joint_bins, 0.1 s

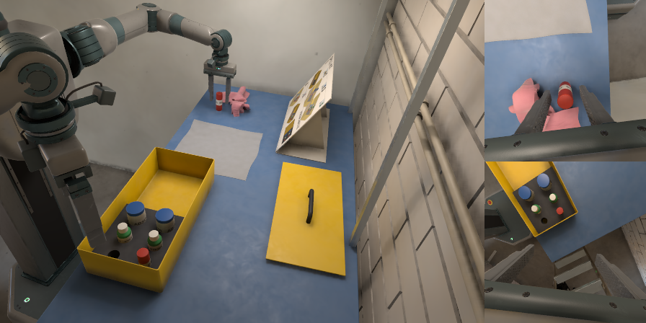R joints 126 53 -101 112 -64 98 1, 503 -295 325, 0 0 -100, 84 -54 0, 128. L joints 110 97 -115 108 86 -86 -74, 387 635 54, 0 0 -100, -100 -9 0, 60. Torso joints 646. Base. Camera 861 -576 765, -21 75 -63, 94 32 6

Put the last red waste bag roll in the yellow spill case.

128 128 128 128 128 128 128 255 128 128 128 128 128 128 128 44 128 128 128 128
